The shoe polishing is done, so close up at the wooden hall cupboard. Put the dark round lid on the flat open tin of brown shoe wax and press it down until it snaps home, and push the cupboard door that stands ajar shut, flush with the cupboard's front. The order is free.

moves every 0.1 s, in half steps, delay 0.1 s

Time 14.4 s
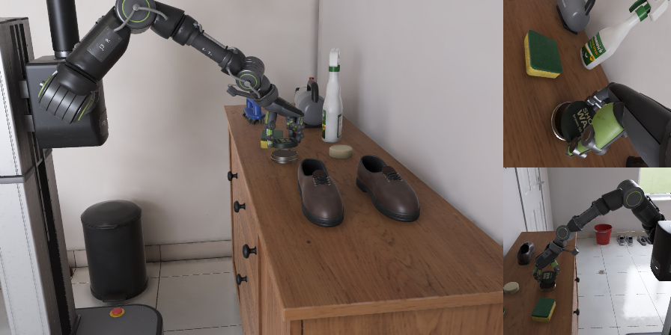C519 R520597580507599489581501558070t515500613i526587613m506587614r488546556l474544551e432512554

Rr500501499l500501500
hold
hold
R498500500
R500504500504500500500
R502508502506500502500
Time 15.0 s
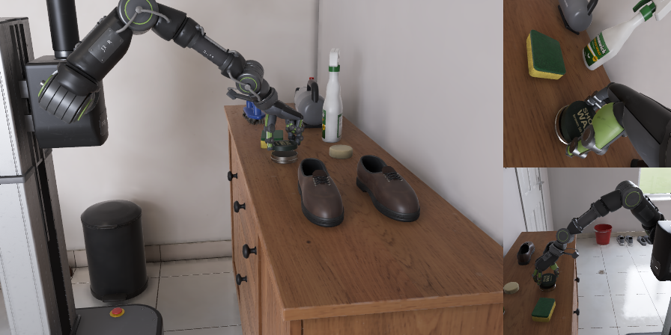C519 R520599581507599490581500558070t515500613i526587613m506587614r488547556l474545551e434513553

R504510502508500502500
R502510502508500502500
R500510502506500500500
R500510502
R498512502
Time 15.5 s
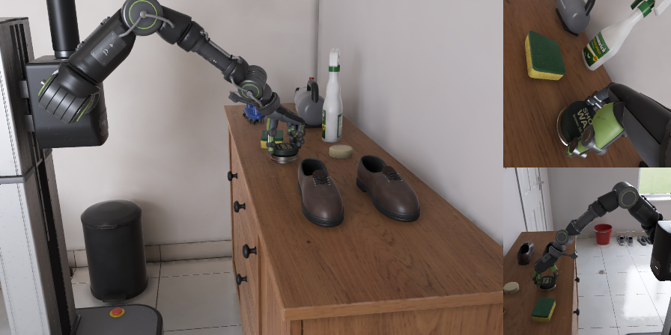C519 R521602581505600496581498558070t515500613i526587613m506587614r488547556l474545551e437514549

R498510502
R498510502
R498510500
R500512500t506545494r500501499
R498512500
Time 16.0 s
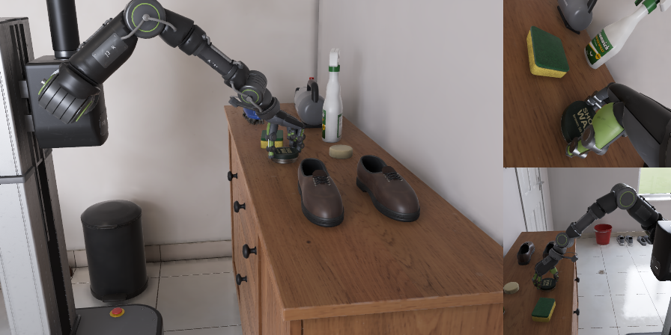C519 R521605581505600496581498558070t515500613i526587613m506587614r488547556l474545551e438515548

R498512502
R498516502
R498522502
R498526502
R498530502
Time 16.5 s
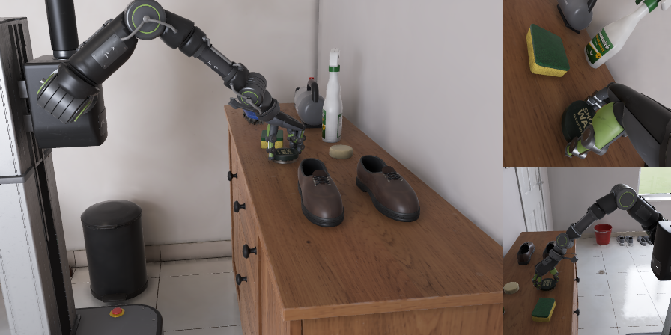C519 R521605581506600496581498558071t516500613i526587613m506586614r488548555l474545551e439516548

R498534502t503545494
R498538500
R504502500500500500500
hold
hold
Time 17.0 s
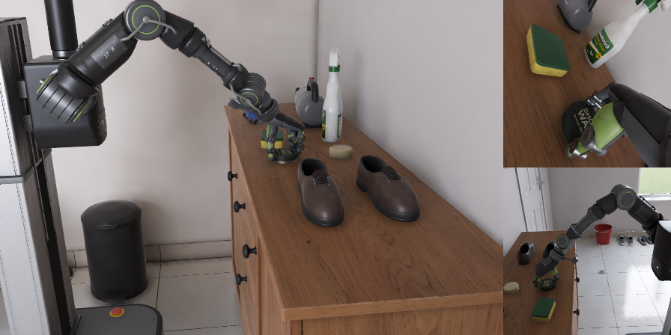C519 R521605581506600496581497558071t515500613i526586613m506586614r488548555l474545551e439516548

hold
hold
hold
R500500500
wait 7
Rt504535498i499486501m500487499
Rt501512501i500496501m500495500
Rt500499500i500501500m500501500
Rt500499500i500502500m500501500
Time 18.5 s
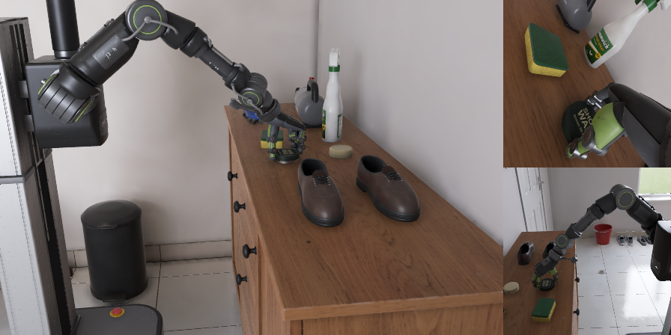C519 R522605581507600496581497558072t515499613i526587613m506587614r488548555l474545551e439516548

R498498502t500499500i500502500m500502500
R498498502t500499500i500502499m500502500
Rt500499500i499507498m500507500r500500501l500500501
Rt501500501i500513497m500513500l500498502
Rt501501501i500511497r500499505l500499504
Rt502502501r500499503
